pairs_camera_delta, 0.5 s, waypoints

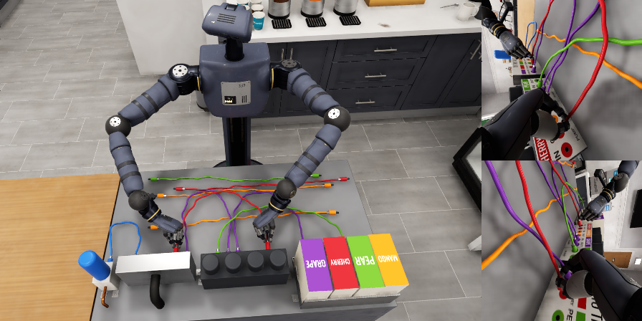R -251 322 1187, 6 97 24, 100 -6 2, 0, tips 15 45 122, 15 62 126, 6 45 62, -10 43 56, -22 42 51. L 100 301 1194, 19 95 23, 98 -16 -12, 0, tips 15 -37 125, 18 -55 126, 6 -45 63, -10 -43 56, -23 -42 50. Base. Camera 2052, -2 -62 -79

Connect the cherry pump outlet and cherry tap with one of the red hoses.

R: position x=+1 y=+4 z=-9 rotation rx=+0.0 ry=+0.0 rz=+0.1 thumb thumb_x=+6 thumb_y=+35 thumb_z=-23 index index_x=+10 index_y=-48 index_z=-28 middle middle_x=+0 middle_y=+0 middle_z=+0 ring ring_x=+0 ring_y=-1 ring_z=+0 little little_x=+1 little_y=-1 little_z=+0 | L: position x=+3 y=+4 z=-5 rotation rx=+0.1 ry=+0.0 rz=+0.0 thumb thumb_x=+2 thumb_y=-23 thumb_z=-9 index index_x=+3 index_y=+24 index_z=-11 middle middle_x=+0 middle_y=+0 middle_z=+0 ring ring_x=+0 ring_y=+0 ring_z=+0 little little_x=+1 little_y=-1 little_z=+0 | base forward=+0 left=+0 turn_left=+0.0
